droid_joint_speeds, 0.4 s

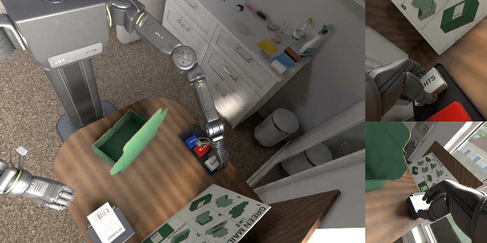R joints 89 73 -95 110 91 -32 -5, 538 -248 191, 20 16 -97, 75 61 26, 24, tips 13 21 104, 17 57 105, 4 57 105, -10 58 102, -23 60 92. L joints 80 26 -114 38 91 -26 23, 728 295 22, 5 1 -100, -100 -2 -5, 47, tips 13 -8 105, 17 -68 105, 3 -68 105, -10 -69 102, -23 -64 92. Torso joints 733. Base. Camera 747 -154 888, -26 45 -86, 60 77 22

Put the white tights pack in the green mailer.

[0.00, 0.00, 0.00, 0.00, 0.00, 0.00, 0.00, 0.71, 0.000, 0.000, 0.000, 0.000, 0.000, 0.000, 0.000, 0.000, 0.000, 0.000, 0.000, 0.000, 0.000, 0.000, 0.000, 0.12, 0.08, -0.05, 0.18, -0.08, -0.05, 0.13, 0.60, 0.000, 0.000, 0.000, 0.000, 0.000, 0.000, 0.000, 0.000, 0.000, 0.000, 0.003, 0.000, 0.000, 0.000, 0.000, 0.000, 0.000, 0.000, 0.000]
